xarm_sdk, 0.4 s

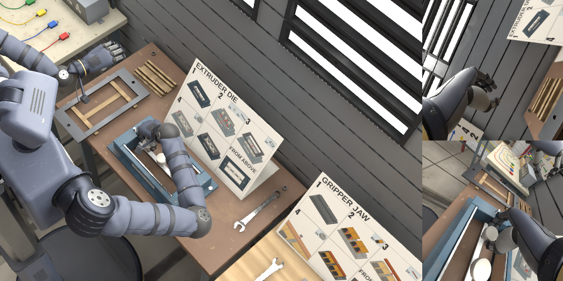R 424 39 920, -1 -1 -100, 6 100 -1, 31, tips 14 24 124, 24 70 125, 6 70 125, -10 40 60, -21 40 54. L 517 318 1053, 79 21 -58, -60 43 -67, 20, tips 15 -29 124, 21 -64 125, 4 -64 125, -12 -65 121, -28 -66 109. Base. Camera -118 -780 2677, 36 34 -87, 76 -65 6
right.set_servo_cartesian([423.8, 38.6, 920.5, -179.5, -0.4, 176.8])
right.set_gripper_position(273)
right.move_thumb(14.0, 23.8, 124.2)
right.move_index(23.8, 69.6, 125.3)
right.move_middle(6.0, 69.6, 125.1)
right.move_ring(-9.6, 40.3, 60.1)
right.move_little(-21.1, 40.0, 54.2)
left.set_servo_cartesian([517.0, 318.5, 1052.7, -130.7, 28.1, -97.0])
left.set_gripper_position(178)
left.move_thumb(15.0, -29.1, 124.3)
left.move_index(20.8, -64.3, 125.3)
left.move_middle(3.8, -64.2, 125.0)
left.move_ring(-12.3, -64.9, 121.3)
left.move_little(-28.1, -66.4, 109.4)
base.move(0.0, 0.0, 0.0)

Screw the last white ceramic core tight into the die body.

right.set_servo_cartesian([423.7, 38.7, 920.6, -179.6, 0.0, 129.7])
right.set_gripper_position(142)
right.move_thumb(17.1, 37.9, 121.2)
right.move_index(22.7, 62.8, 124.3)
right.move_middle(6.0, 62.5, 123.3)
right.move_ring(-9.6, 41.3, 57.1)
right.move_little(-21.1, 41.0, 52.2)
left.set_servo_cartesian([516.5, 317.9, 1052.9, -130.7, 28.1, -97.0])
left.set_gripper_position(175)
left.move_thumb(15.1, -29.1, 124.3)
left.move_ring(-12.4, -64.5, 121.4)
left.move_little(-28.0, -66.5, 109.4)
base.move(-0.1, 0.0, 0.0)
